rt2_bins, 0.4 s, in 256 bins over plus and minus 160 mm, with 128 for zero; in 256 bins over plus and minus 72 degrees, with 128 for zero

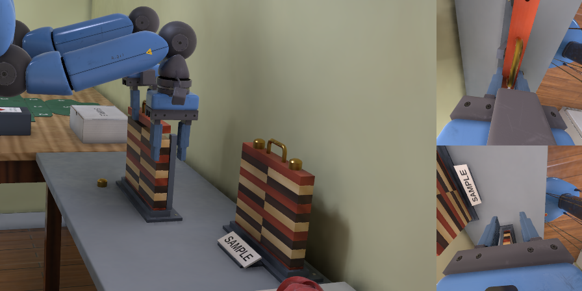R 488 -286 198, -1 0 -100, -100 0 1, 44. L 526 40 210, 5 -5 -100, -100 -1 -5, 30. Base. Camera 85 -1489 520, 38 90 -23, 93 -37 9

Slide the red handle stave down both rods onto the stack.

0 128 128 128 128 128 128 135 129 127 125 131 129 128 253 128 128 128
